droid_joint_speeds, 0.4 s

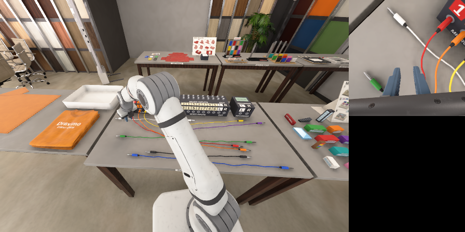R joints -33 37 87 3 37 -9, 617 375 936, 25 21 -94, 64 -77 0, 24. Torso joints 453. Base. Camera 6 140 1490, 73 -10 -68, -13 -99 0

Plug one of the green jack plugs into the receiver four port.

[-0.04, -0.07, 0.15, 0.38, 0.00, -0.95, 0.79, 0.000, 0.000, 0.000, 0.000]
